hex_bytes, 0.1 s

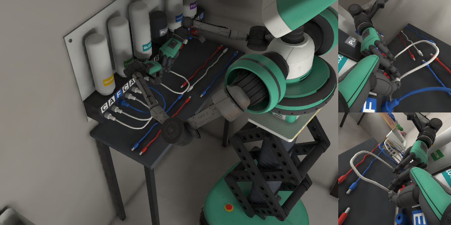R -42 1107 1315, -25 96 -9, -53 -21 -82, 6, tips 15 35 125, 25 55 126, 7 57 126, -10 42 56, -22 42 51. L -93 1107 1236, 2 97 24, -57 21 -80, 6, tips 15 -36 124, 23 -57 126, 6 -58 125, -10 -43 56, -22 -42 50. Base. Camera 1241, -2 73 68, 100 3 0

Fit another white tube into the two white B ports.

7E27FF804800800800FFF8008008008008008008008008008008008008008008007DB8077F8800800800FFF800800800800800800800800800800800800800800800800800800
